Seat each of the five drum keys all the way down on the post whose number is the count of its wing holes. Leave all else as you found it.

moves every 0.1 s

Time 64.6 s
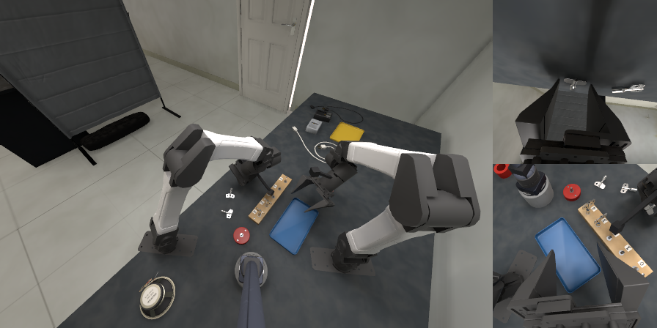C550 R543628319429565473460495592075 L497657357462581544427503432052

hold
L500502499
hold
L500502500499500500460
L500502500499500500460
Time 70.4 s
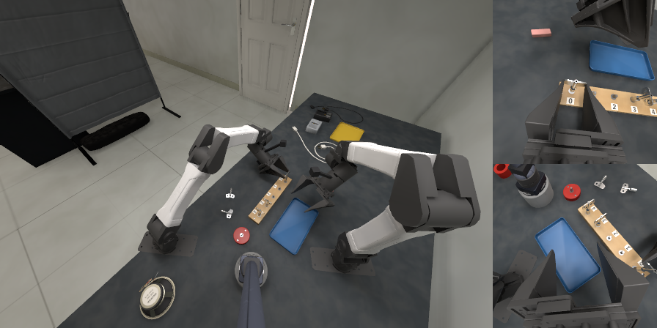C550 R543628319429565473460495592075 L543641354568553449437506423037

L500503500
L499503501500500499500
L499504501
L500505500
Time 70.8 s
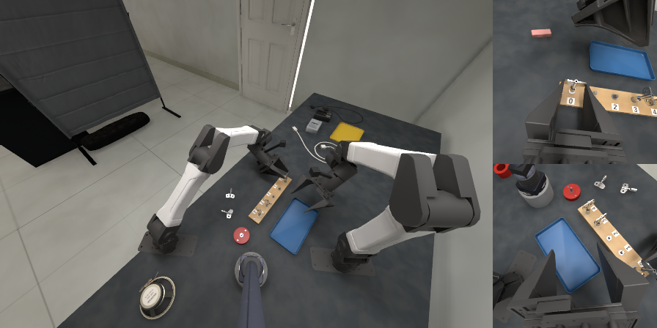C550 R543628319429565473460495592075 L543642354568552449437507423037

L500507500
L500510500501500501500
L501512499502500503500
L501512500
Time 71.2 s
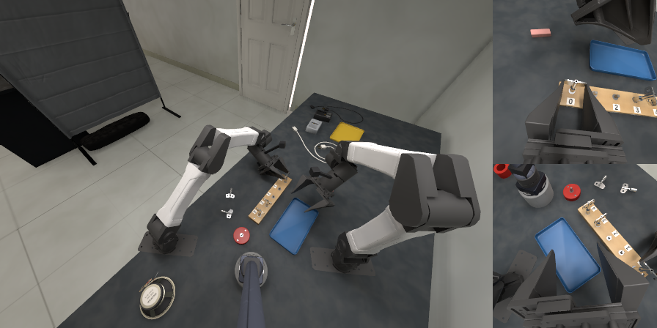C550 R543628319429565473460495592075 L543643353569551448437507423037

L502510500
hold
hold
L500505501501499502510
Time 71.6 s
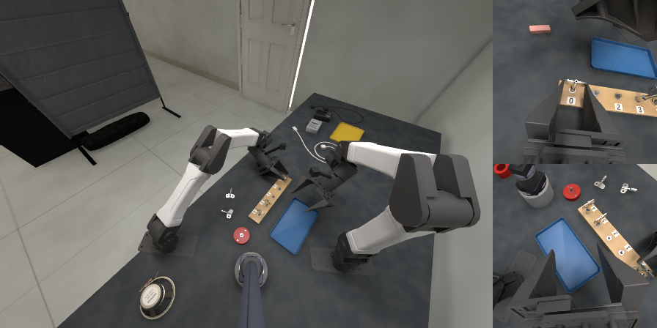C550 R543628319429565473460495592075 L543645353568553449436506423037

L500505501501499502508
hold
hold
L500500502
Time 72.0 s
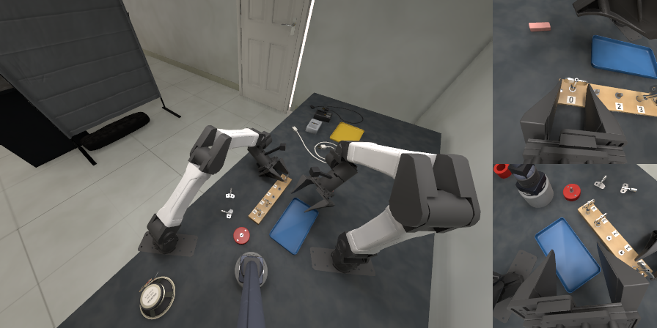C550 R543628319429565473460495592075 L543645353567553449437506423045

L497491505500500500500
L493482506501501499500
L487484502506503501500
L481490497513505505507
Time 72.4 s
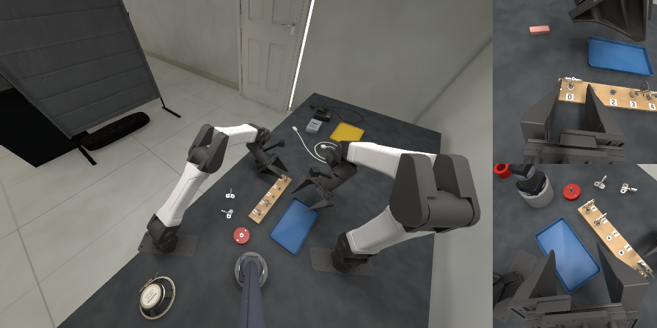C550 R543628319429565473460495592075 L541641354567555449436508424045

L478496494518507507500
L477500492519507507500
L477503492519507507500
L477503493519507507500
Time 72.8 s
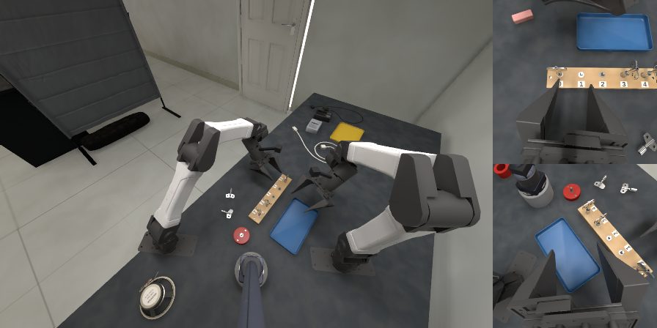C550 R543628319429565473460495592075 L533641351557571458428518433052

L477503494520507507500
L476503493520508508500
L476503493520508508500
L477504494519508507500
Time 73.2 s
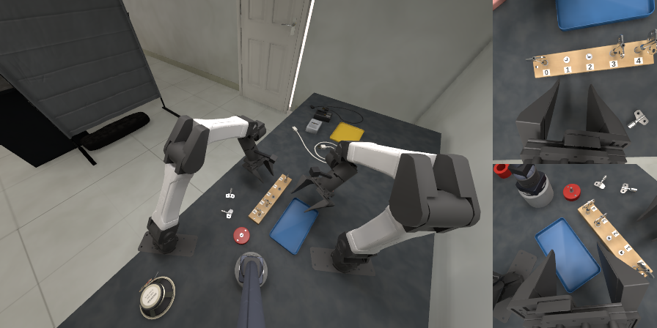C550 R543628319429565473460495592075 L522642348544586475419526447052

L477504494520507507500
L477505495520507507500
L477504495520507507500
L478504494519508507500
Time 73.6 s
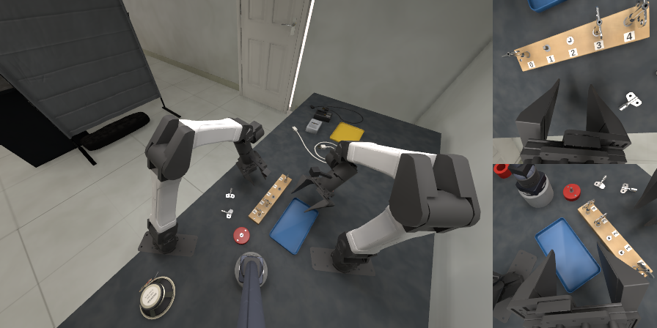C550 R543628319429565473460495592075 L514644346534594493412529462052

L477503494519508507500
L477503494519508507500
L477503494519508507500
L478504494520508507500
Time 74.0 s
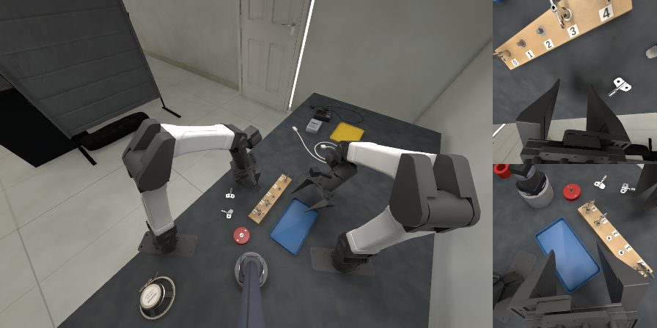C550 R543628319429565473460495592075 L505645343525596513406527478052

L477504494520507507500
L478503494519507507500
L478503494519508507500
L478503494519508507500
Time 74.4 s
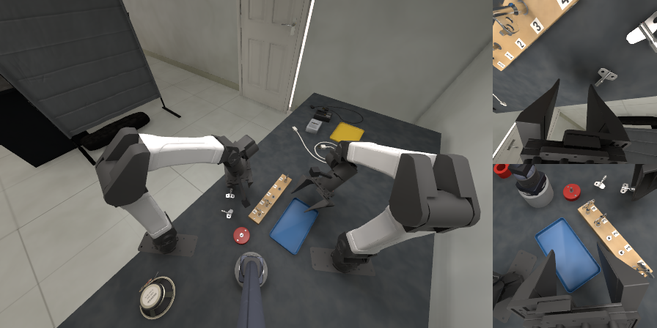C550 R543628319429565473460495592075 L496646340518592535403521493052

L477504494519508507500
L478504495519508507500
L478504495520508507500
L480504495519507507500
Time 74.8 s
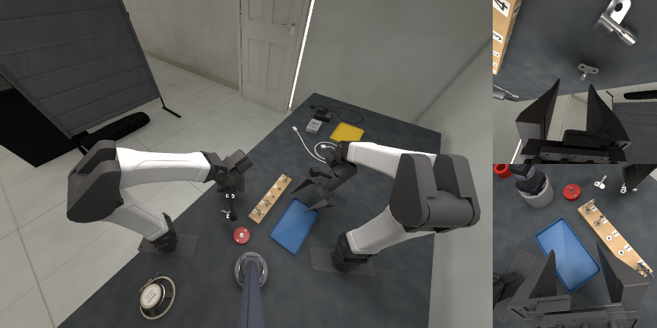C550 R543628319429565473460495592075 L488648338513583555401512507052

L483505496516506506500
L488505497512505504500
L493504499508503502500
L497502500504502501500
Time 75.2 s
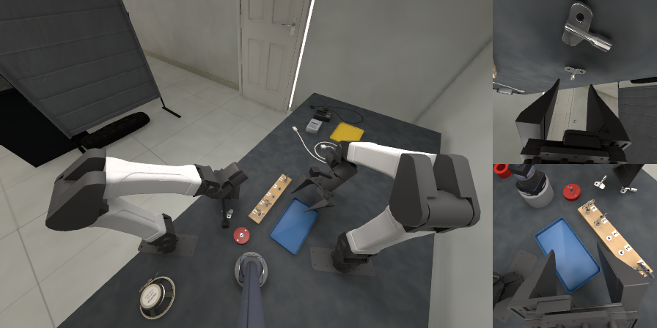C550 R543628319429565473460495592075 L483650336512575565401505513052

hold
hold
hold
L502506502502499499500
L503512504
